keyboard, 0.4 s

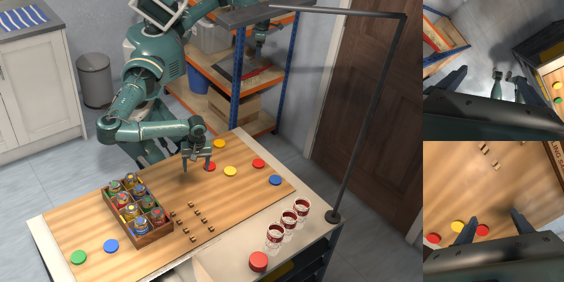R -18 1179 1162, 0 100 0, -99 0 -13, 72. L 264 1039 1811, 0 100 0, -19 0 -98, 110. Base. Camera 1292, 2 67 75, 100 -4 0

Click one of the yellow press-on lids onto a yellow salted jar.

R> d90 f12 w50 q6
